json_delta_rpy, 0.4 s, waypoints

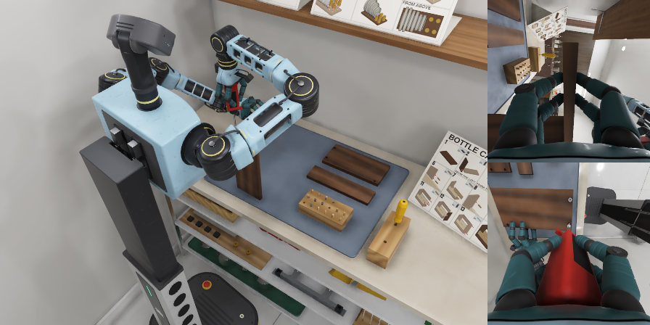R 355 8 457, 1 2 -100, -99 -12 -1, 16, tips 18 -16 129, 19 16 129, -19 19 130, -19 -18 129. L 531 37 264, 14 -99 6, 10 7 99, 9, tips 19 12 130, 19 -12 130, -19 -12 130, -19 12 130. Base. Camera -395 -849 1291, 47 53 -71, 69 -72 -8

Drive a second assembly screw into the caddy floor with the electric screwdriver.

{"right": {"position": {"x": 1.3, "y": -0.7, "z": -8.8}, "rotation": {"roll": -0.3, "pitch": 0.1, "yaw": -0.8}, "grip": 0.00, "thumb": {"thumb_x": 0.0, "thumb_y": 30.0, "thumb_z": -18.0}, "index": {"index_x": 0.0, "index_y": -43.0, "index_z": -33.0}, "middle": {"middle_x": 6.0, "middle_y": -45.1, "middle_z": -35.9}, "ring": {"ring_x": 0.0, "ring_y": 45.0, "ring_z": -34.0}}, "left": {"position": {"x": 0.8, "y": 1.3, "z": 0.6}, "rotation": {"roll": -0.3, "pitch": 0.3, "yaw": 0.3}, "grip": 0.00, "thumb": {"thumb_x": 0.1, "thumb_y": -31.1, "thumb_z": -19.1}, "index": {"index_x": -1.0, "index_y": 43.0, "index_z": -36.0}, "middle": {"middle_x": -1.0, "middle_y": 43.9, "middle_z": -39.0}, "ring": {"ring_x": -1.0, "ring_y": -44.0, "ring_z": -38.0}}, "base": {"forward": 0.2, "left": -0.1, "turn_left": 0.0}}
